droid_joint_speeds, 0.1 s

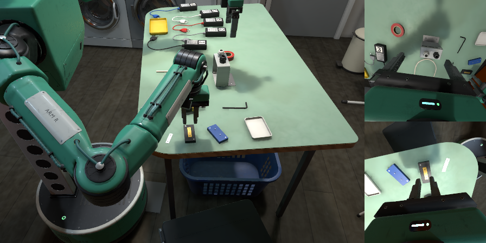R joints 68 45 -69 112 77 -100 -30, 536 -204 923, 0 0 -100, -100 -4 0, 24. L joints 98 25 -88 73 95 -98 48, 701 141 1073, 0 0 -100, 0 -100 0, 110. Torso joints 619. Camera 513 -834 1530, 0 72 -70, 100 -1 -2

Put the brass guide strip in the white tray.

[-0.13, -0.01, -0.07, -0.04, -0.15, 0.13, -0.03, 0.78, 0.00, 0.00, 0.00, 0.00, 0.00, 0.00, 0.00, 0.00, 0.000]
